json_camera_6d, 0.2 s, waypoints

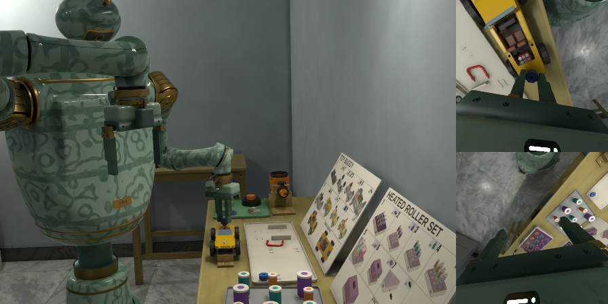R -187 23 959, 4 98 18, 63 -16 76, 110. L -13 219 1545, 6 98 17, -79 -6 61, 25. Base. Camera 569, -4 -98 -17
{"right": {"position": [-0.187, 0.023, 0.959], "rotation": [-0.777, -0.083, 0.625, 0.629, -0.158, 0.761], "gripper": 0.110}, "left": {"position": [-0.013, 0.219, 1.545], "rotation": [-0.611, 0.173, -0.773, -0.790, -0.063, 0.610], "gripper": 0.025}, "base": [0.000, 0.000, 0.000]}

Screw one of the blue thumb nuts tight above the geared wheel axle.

{"right": {"position": [-0.186, 0.024, 0.959], "rotation": [-0.777, -0.084, 0.624, 0.629, -0.158, 0.761], "gripper": 0.110}, "left": {"position": [-0.013, 0.221, 1.545], "rotation": [-0.611, 0.170, -0.773, -0.790, -0.060, 0.611], "gripper": 0.017}, "base": [0.000, 0.000, 0.000]}
